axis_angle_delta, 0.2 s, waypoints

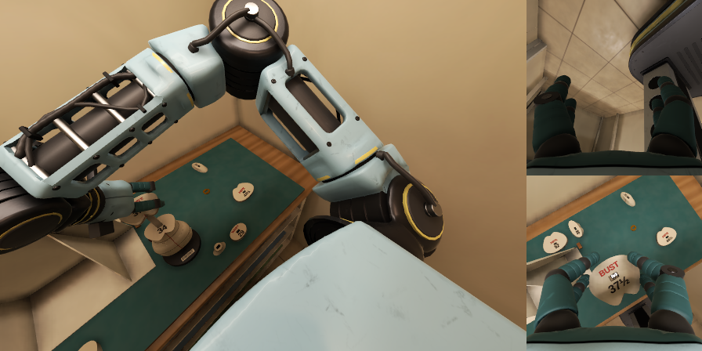R 444 -5 1148, 48 -29 -83, -51 -86 0, 35, tips 19 -26 130, 19 25 130, -19 44 131, -19 -44 131. L -79 289 505, -42 -12 -90, 62 -76 -19, 112, tips 19 66 131, 19 -66 131, -19 -66 131, -19 66 131. Base. Head -46 50. Camera 105 -54 1479, 44 -46 -77, -72 -70 0

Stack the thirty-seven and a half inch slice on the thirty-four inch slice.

right position: 0.0 0.0 -0.3; gripper: 3.5; thumb: 0.0 0.0 0.0; index: 0.0 0.0 0.0; middle: 0.0 -1.3 -0.1; ring: 0.0 1.2 -0.1
left position: 0.0 0.0 0.0; rotation: 0.64 -0.76 -0.01 0.1
base: 0.0 0.0 0.0
